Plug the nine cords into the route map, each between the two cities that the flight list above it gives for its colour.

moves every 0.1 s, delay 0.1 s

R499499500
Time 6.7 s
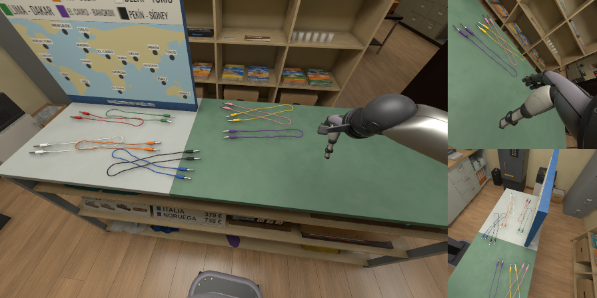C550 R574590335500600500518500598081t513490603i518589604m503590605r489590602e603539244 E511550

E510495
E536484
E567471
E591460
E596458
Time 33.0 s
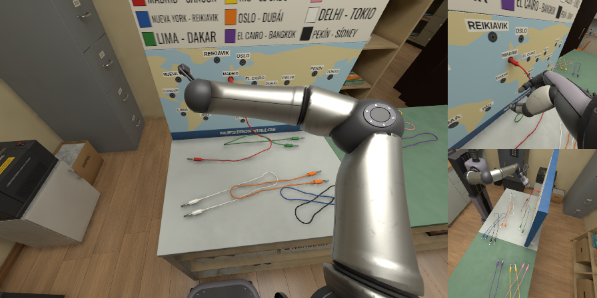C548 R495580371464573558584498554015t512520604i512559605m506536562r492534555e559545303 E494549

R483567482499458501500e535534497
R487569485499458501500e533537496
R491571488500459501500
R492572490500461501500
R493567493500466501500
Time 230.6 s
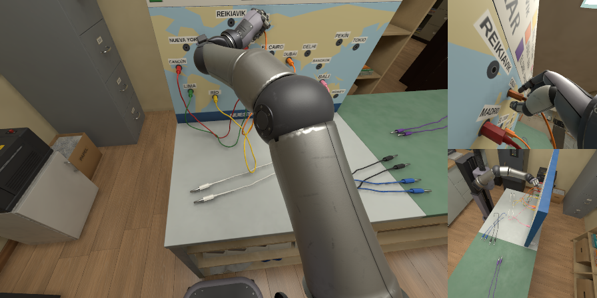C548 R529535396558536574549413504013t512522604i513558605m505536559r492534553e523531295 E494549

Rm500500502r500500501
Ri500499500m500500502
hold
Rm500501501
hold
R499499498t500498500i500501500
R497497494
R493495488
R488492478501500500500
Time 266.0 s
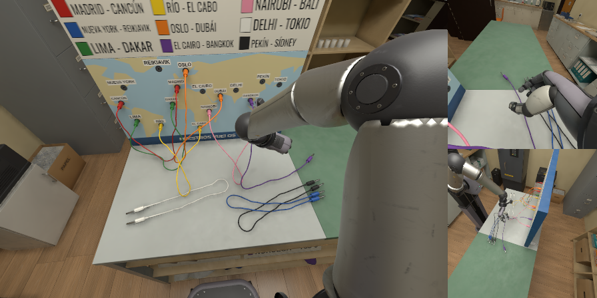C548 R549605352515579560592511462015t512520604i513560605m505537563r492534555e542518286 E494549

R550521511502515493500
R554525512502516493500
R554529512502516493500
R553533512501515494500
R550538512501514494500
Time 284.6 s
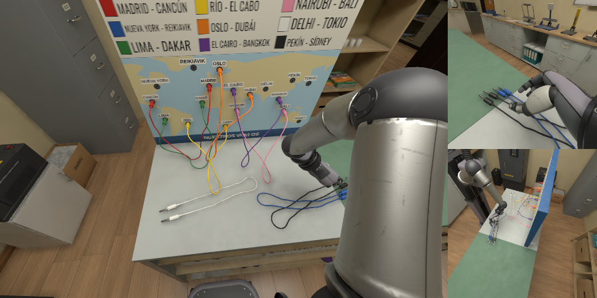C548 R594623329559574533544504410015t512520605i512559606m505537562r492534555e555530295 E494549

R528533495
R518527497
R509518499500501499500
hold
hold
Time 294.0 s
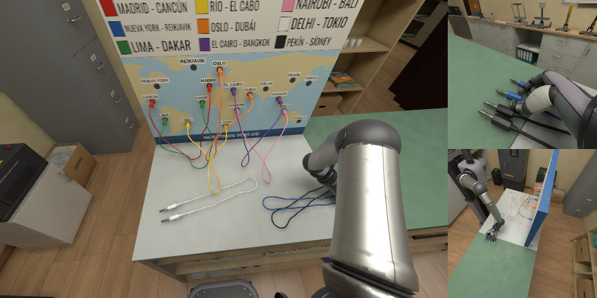C548 R618647329566572523533500406011t513523605i513556605m506537562r492533555e566555304 E494549

Rt499506499i501492499
Ri501492499
Rt500506498i501493498
Rt500512496i502487495m500500498r500501498
Rt501518494i503482493m500500497r500500497
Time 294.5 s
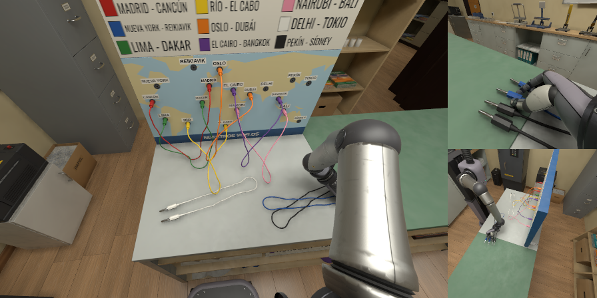C548 R618647329566572523533500406004t514527605i513551606m506537562r492533555e566555304 E494549

Rt501519494i503482493
Rm500500497r500500498
Rm500500497r500500498
Rr500500498
Rm500500497r500500498
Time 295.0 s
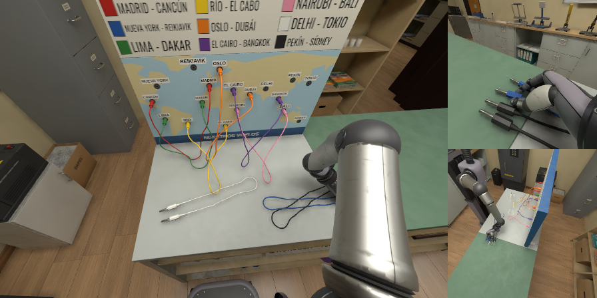C548 R618647329566572523533500406003t514528605i516550606m506537558r492534552e566555304 E494549

hold
Rm500500498r500500498
R500497499m500500498r500500498
R500491499
R498480499t500515495i500484494m500501498r500501499
R495468499t501510497i499489496
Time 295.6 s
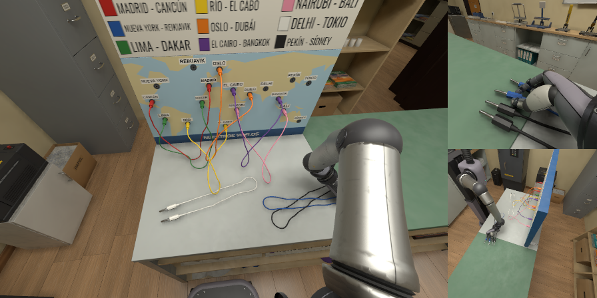C548 R618646329566572523533500406002t513529605i516550606m506537554r492534548e566555304 E494549

R483459497500499503500t502509498i500490497
R465457495501498508500t502509497i501490497m500500501r499501500e493452482
R449459493502496512500e491447477
R438462491503496515500t501511496i501489496e491448473
R432465491503496516500t501513496i502487495r500501499
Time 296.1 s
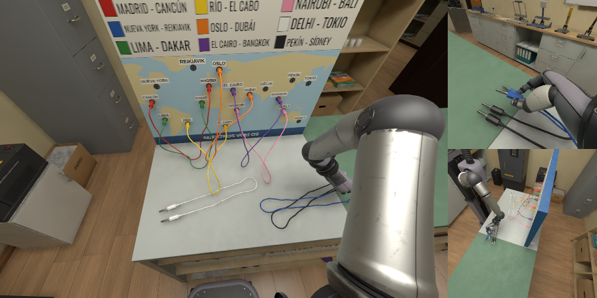C548 R607632328559577526535504407004t513528605i513550606m506538554r491535548e564540298 E494549

R431467490503496517500t501514496i502485495m500500499
R429469491503496517500t502516495i503484494
R429470492503496516500t502518494i503483494
R428470492502497516500i503482493
R428471492502497516500
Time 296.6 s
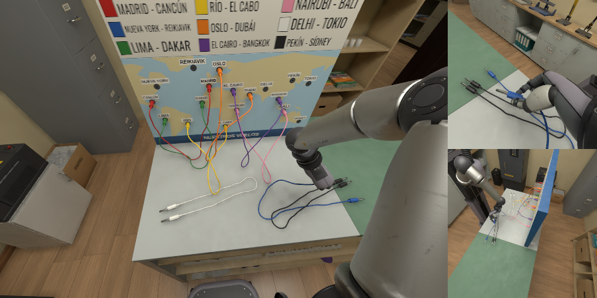C548 R580620325539586532538517409003t513528605i513550606m506538553r491536547e562524287 E494549

R427472493502497516500
R427472493503497516500
R427473494503497516500e492487485
R427473495503497516500e493490488
R426473496504498516500e502497495
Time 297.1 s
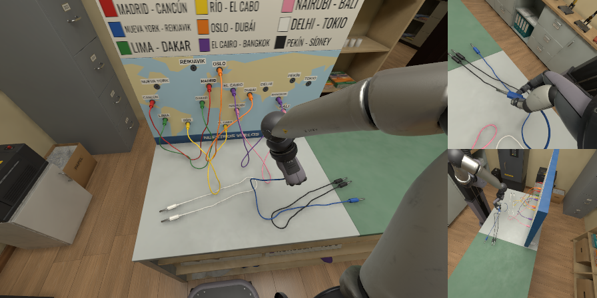C548 R551609322519591537538528412003t513528605i513550606m506538553r491536547e560516279 E494549

R426473496504498516500e512506503
R426473497504498516500e515512510
R427474498505498517500t501518494e507510511
R427474499505498517500e499510513
R426474500506498517500e493508513
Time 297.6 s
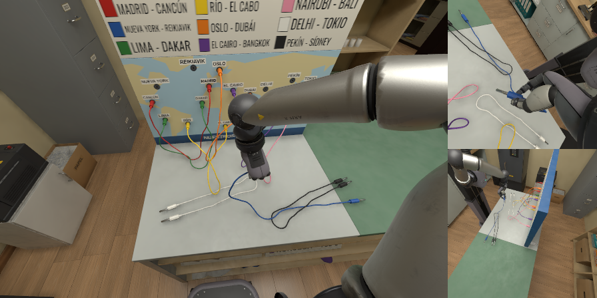C548 R522599321499590543533540415003t512528605i513550606m506538553r491536547e562517279 E494549

R426474501506497517500
R426475503507497518500
R427475505508497518500
R427475507509497519500
R427476510511497519500
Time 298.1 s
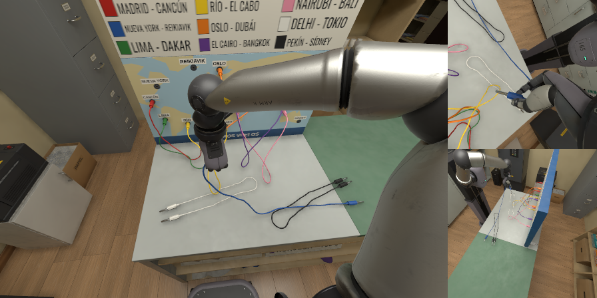C548 R497590323480585549527553420003t511528605i513550606m506538553r491536547e556519284 E494549

R428477513512497520500
R430478518514496521500
R432479524516495522500
R436481531520493523500
R442483540523492524500e482508510
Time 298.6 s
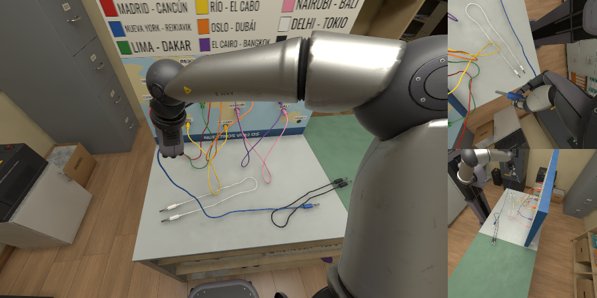C548 R466580330455564562513573433003t511529605i513550606m506538553r491536547e546519287 E494549

R452487549526490525500e489512513
R464492556527489525500e496518518
R476497562528487524500
R486502568528486524500
R493505568526486522500
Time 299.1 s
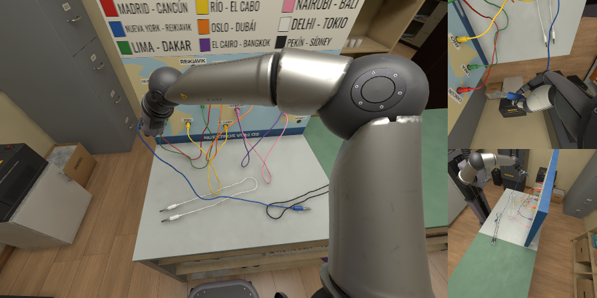C548 R448575350431523568493592462003t511529605i513550606m506538553r491536547e541525292 E494549

R498508564523487520500
R501509555517491514500
R502508545511495508500
R502506532
Rt503516495i502484494
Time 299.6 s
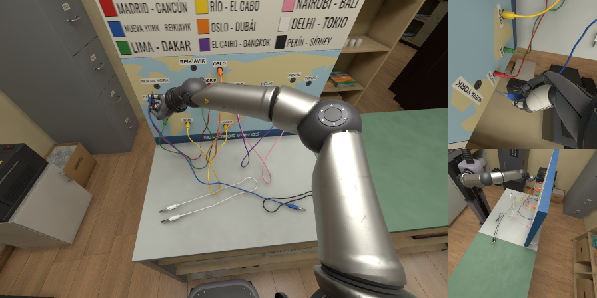C548 R446576372420492559477596483003t511529605i513550606m506538553r491536547e546546305 E494549

R500501507t503511497i502488496
Rt503509497i502490497
Rm500500501
Rt502510497r500500501
hold
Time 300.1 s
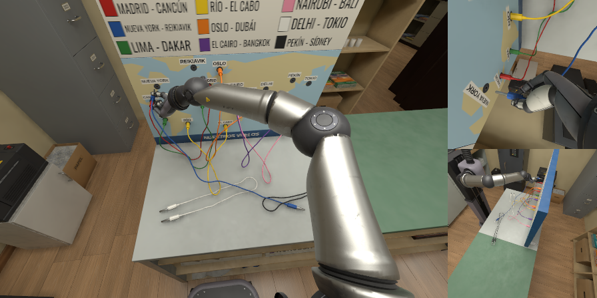C548 R447577375420490559477596484004t512528605i514550606m506538553r491536547e545551307 E494549

R500500501501501500500
R501499503501502500500
R502499506501503500500
R501499508501503500500
R500500509
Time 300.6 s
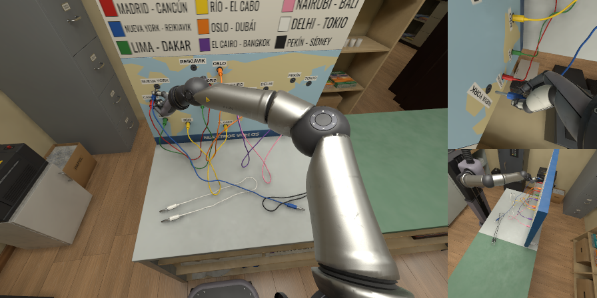C548 R447576377421490560476596485004t512528605i514550606m506538554r491536548e545551307 E494549

R499500509500502500500
R499500508
R499499506
R499499505
R499499504
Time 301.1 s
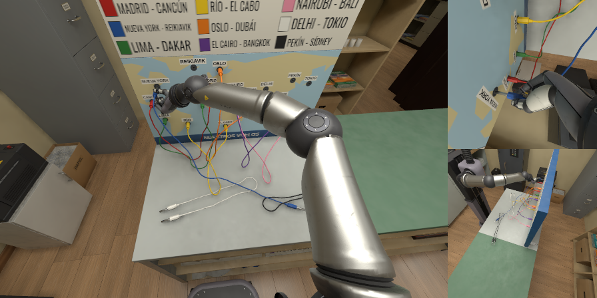C548 R447577380422490562476596486004t512528605i514550606m506538554r491536548e543552308 E494549

hold
hold
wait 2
R499499501t502514496i502486495r500499500
R499499503t502517494i502483493
Ri503482493r500500499
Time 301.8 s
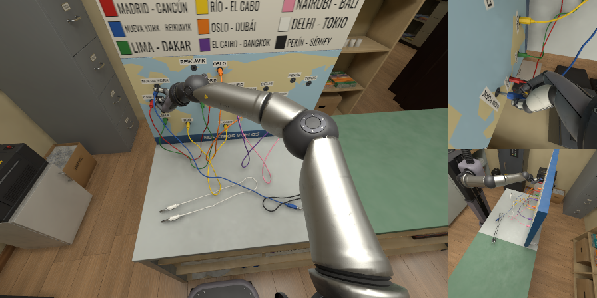C548 R447577382422490562476596486003t512528605i514550606m506538554r491536548e541553308 E494549

R499499502t503517494m500500499
R499499504
R500498508t503518493i499481492
R500498513t503521492i498478490
R501497515t504524490i499476488
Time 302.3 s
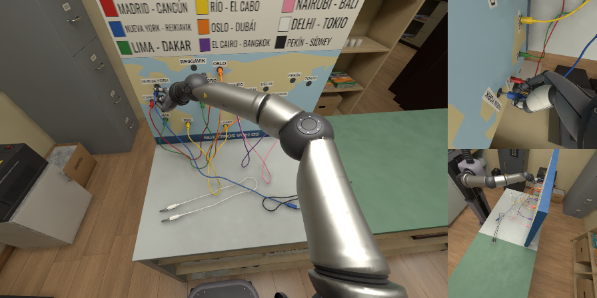C548 R447577383422490562476596486002t511529604i519549606m506538553r491536547e540555309 E494549

R501497516t506527488i499473486
R500497515t507529486i503470484
R501496516t509532484i506468481
R501496519
R500496518
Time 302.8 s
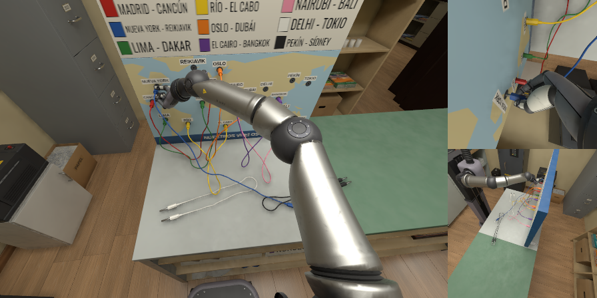C548 R447577388422490561477596485001t506530604i513550606m506538553r491536547e536558310 E494549

hold
hold
hold
hold
hold
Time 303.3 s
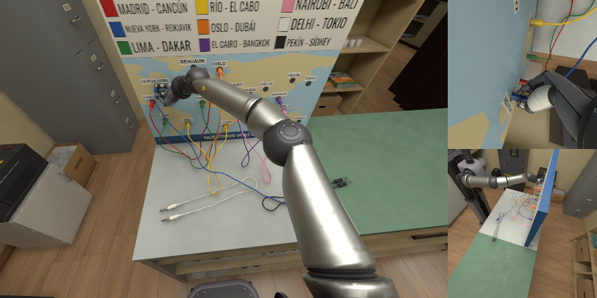C548 R447576390421491561477596485000t504532603i513551606m506538553r491536547e533560310 E494549

hold
hold
hold
hold
hold
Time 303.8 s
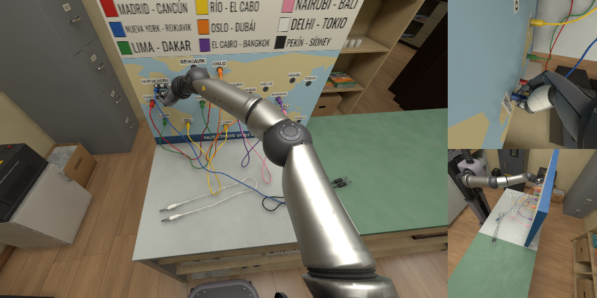C548 R447576390422491561477596485000t504532603i513551606m506538553r491536547e533560310 E494549

R500497502
R500499498
R500499495
R500500494t509523490i505474488
Rt502509497i501491497
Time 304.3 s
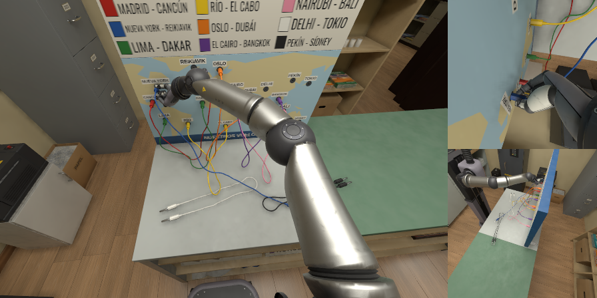C548 R447577389422490562476596485000t505531603i513550606m506538553r491536547e535559309 E494549

R500499495t499500500i500501500
Rt499499500i499503500
Rt499498500i499504500
Rt499497499i499504499
Rt504493500i500506499m500499504r500499504
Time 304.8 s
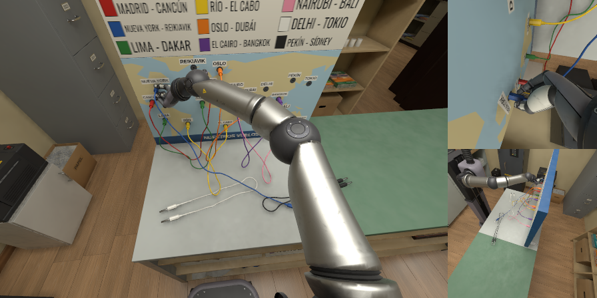C548 R447577388422490562476596486005t505528604i513554606m506538553r491536547e536558309 E494549

Rt506494500i500504499r500498505
Rt506496501i500501500m500499507r500498506
Rt504498500r500499504
Rt503499500m499500505r500500503
Rt502500500m499500502r500500502
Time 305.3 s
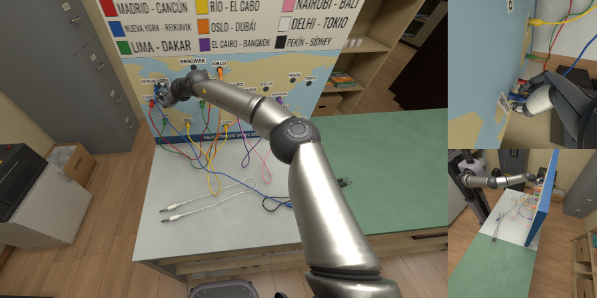C548 R447577388422490562476596486013t510522604i512558605m506536559r491534553e536558309 E494549

Rm500500502
hold
hold
R504499495t500498500i500501500
R509500489
R518501480
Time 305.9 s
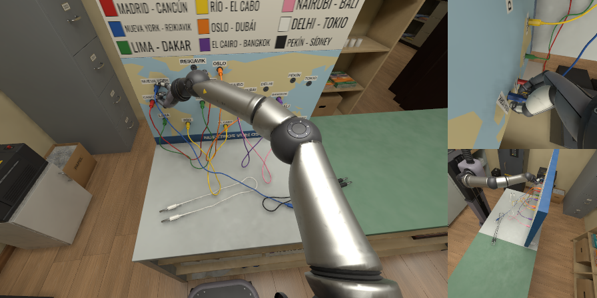C548 R448577387422490562476596486013t512521604i513558605m506536562r491534555e537558309 E494549

R525502469500501499500
R532502456496504494500e542452482
R538504445490508487500e533433470
R543506439485513480500e522426460
R548508439481516476500e513432456
